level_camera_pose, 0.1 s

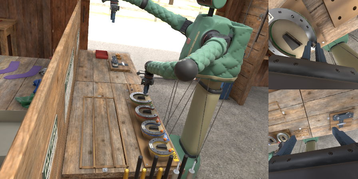R -135 294 1810, 0 100 0, -20 0 98, 110. L 198 729 1455, 0 100 0, 59 0 81, 14. Base. Camera 1664, 7 44 89, 99 -15 0
R466574702500600500480500598110 L550682614500600500559500581014 B500500500

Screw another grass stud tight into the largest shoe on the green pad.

L550682614500600500559500581024
